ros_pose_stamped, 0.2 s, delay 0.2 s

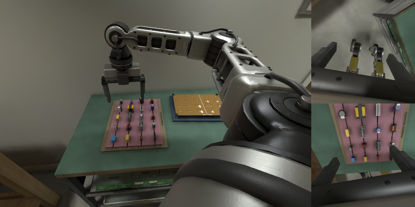R 436 -303 978, 1 5 -100, -63 -77 -4, 110. L 388 113 1022, 0 0 -100, 0 -100 0, 110. Base. Head -50 40. Camera 95 -66 1278, 49 -59 -64, -77 -64 0
right_pose: {position: {x: 0.4358, y: -0.3026, z: 0.9775}, orientation: {x: -0.942, y: 0.335, z: 0.004, w: 0.023}}
right_gripper: {position: 0.1100}
left_pose: {position: {x: 0.3881, y: 0.1128, z: 1.0223}, orientation: {x: 1.000, y: 0.001, z: 0.001, w: 0.000}}
left_gripper: {position: 0.1100}
base: {forward: 0.0000, left: 0.0000, turn_left: 0.000}
head: {pan: -0.874, tilt: 0.691}

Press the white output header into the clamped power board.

right_pose: {position: {x: 0.4423, y: -0.3483, z: 0.9551}, orientation: {x: -0.920, y: 0.392, z: 0.000, w: 0.001}}
left_pose: {position: {x: 0.3879, y: 0.1132, z: 1.0221}, orientation: {x: 1.000, y: 0.001, z: 0.000, w: 0.000}}
base: {forward: -0.0003, left: 0.0000, turn_left: 0.000}
